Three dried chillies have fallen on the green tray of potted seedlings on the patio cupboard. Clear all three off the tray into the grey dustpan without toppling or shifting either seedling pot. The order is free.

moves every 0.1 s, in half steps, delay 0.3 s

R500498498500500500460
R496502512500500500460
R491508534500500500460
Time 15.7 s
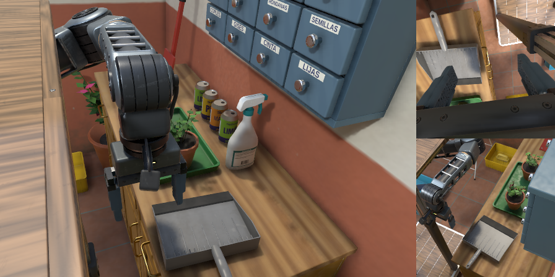C535 R483603341500600500409500459094e443557421

R485514560498500500500
R479518582
R477522594498500498460
R477524598498500498460
R476524600498500500466e417540563
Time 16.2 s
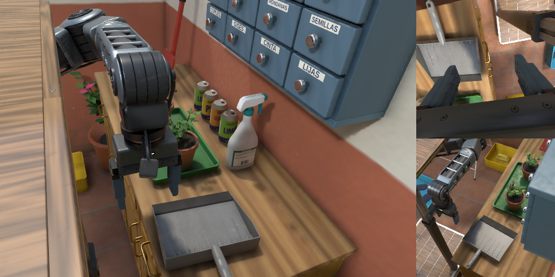C535 R481606351500600499409500459081e438559427

R474524602498500500500e413540557
R474524600e413542551
R476522600498500498500e411536543
R478522600e415534535
R476524602498498500500
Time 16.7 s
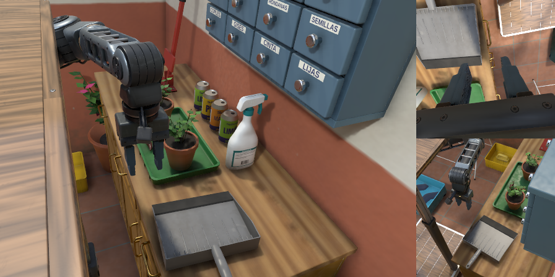C535 R474614381502600496409500459038e411571447

R476526600498498500500
R474524600498500500500
R476522600
R476524602498500498500
R476524602
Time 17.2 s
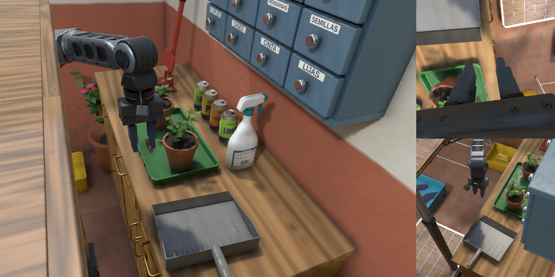C535 R469620406503600494409500458033e393578454

R476524600498500498500
R480524600
R482526602e466528499
R485526598498498500500
R489526596498498498500
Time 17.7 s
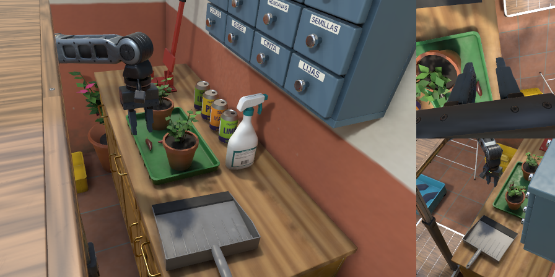C535 R462628437504599491409500459033e372586456

R495524586
R499524574500500498500
R501524558
R501526542500500500500
R502518522
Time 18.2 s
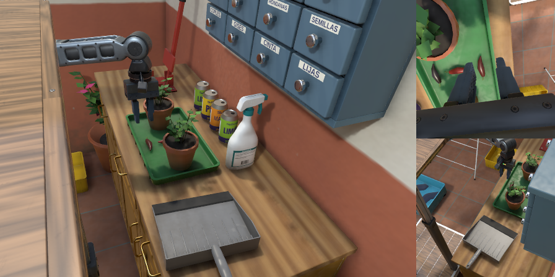C535 R460635460505599489409500458033e368591456

R502506506
hold
R500496498
hold
hold
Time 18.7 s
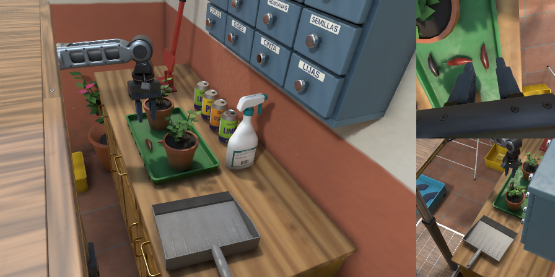C535 R460640468505599489409500458033e369593456

hold
R500494496
R500492496
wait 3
R500518498
R500540502
R502560508498502498500
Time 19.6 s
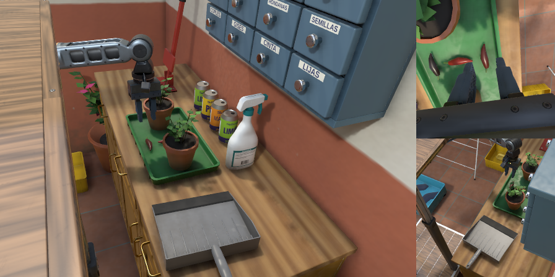C535 R460640468505599489409500458033e369593456

R504570512498504498500
R504572512498504498500
R504568510498504498500
R500560506
R500550500e502536492
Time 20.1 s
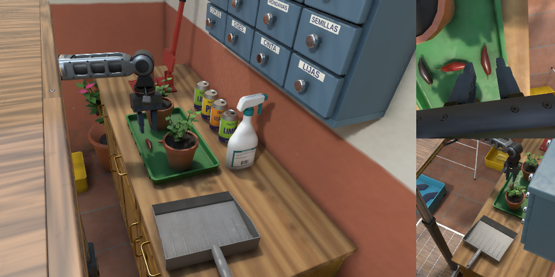C535 R461654470506599487408500460033e370600455

R500538500
R500530498
R500514498
hold
R498496498
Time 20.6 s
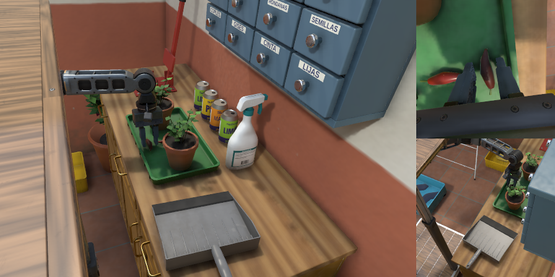C535 R461669472506599486408500461033e371609453

hold
hold
hold
R500496498500500500484
hold
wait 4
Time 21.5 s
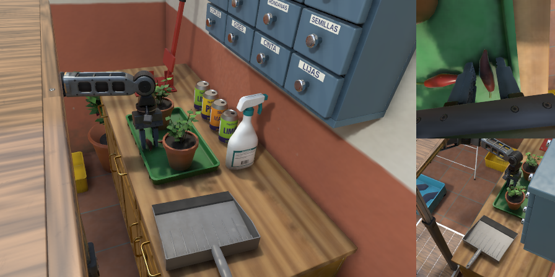C535 R461670472506599486408501461033e371610453

hold
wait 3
R500474494
R500452490500500498500
R496446478502498492500
R493454462502498490500
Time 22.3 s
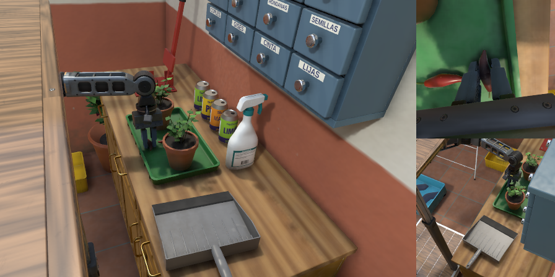C535 R461670471506599486408500461020e371609453

R485466438502496490500
R479476418502494490500
R483486404502494492500
R496494398502494496500e480522492
R514498396
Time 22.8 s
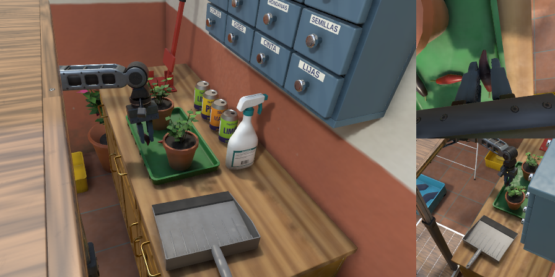C535 R459659461514598488409508459020e360608453

R530498398502496502500
R543498403502496504500
R551500405502496504500
R555502405502496504500e588508499
R557500407502496506500e596508495
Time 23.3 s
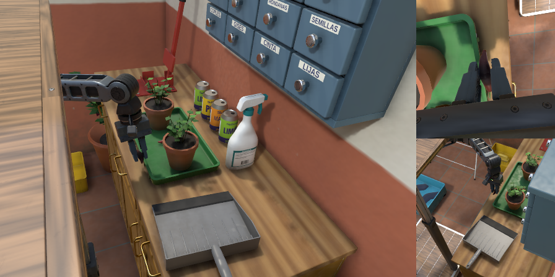C535 R460658437517598491411511455020e361611452

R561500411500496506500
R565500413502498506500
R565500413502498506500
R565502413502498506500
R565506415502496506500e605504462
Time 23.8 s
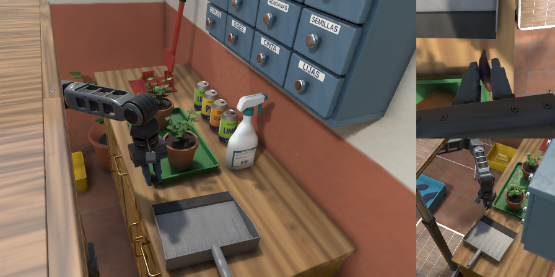C535 R475659412512599493413507452020e385611452

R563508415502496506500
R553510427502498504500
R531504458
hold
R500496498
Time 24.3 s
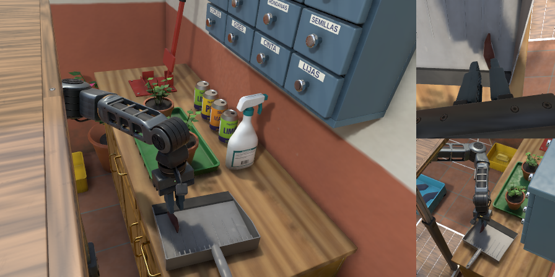C535 R493661389506600495414503449017e415611443

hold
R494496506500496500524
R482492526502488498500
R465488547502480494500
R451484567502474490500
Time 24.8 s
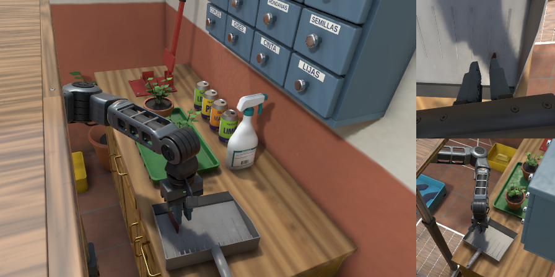C535 R497662384505600496414502449017e421611440

R443484581500468490500
R439484587500464490500e392514532
R439486587500464488500
R437486587498464488500
R439486589498464488500
